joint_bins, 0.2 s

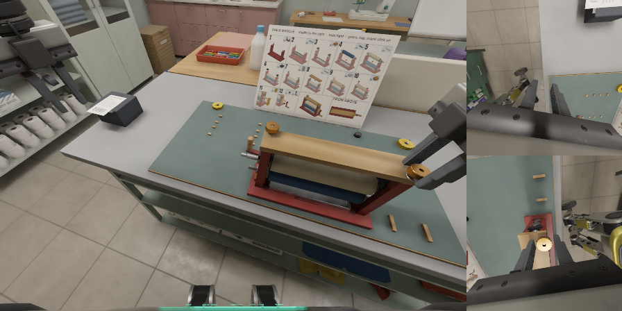R joints 132 85 -110 135 -71 103 -27, 275 -308 1082, 0 0 -100, -98 20 0, 37. L joints 103 64 -82 100 -80 109 -87, 419 330 1119, 0 0 -100, 82 -57 0, 26. Torso joints 441. Base. Head 0 50. Camera 117 0 1309, 64 0 -77, 0 -100 0

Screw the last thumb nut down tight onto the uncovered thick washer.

120 128 137 128 128 129 38 85 128 128 128 128 128 128 128 61 128 128 128 128 128 128
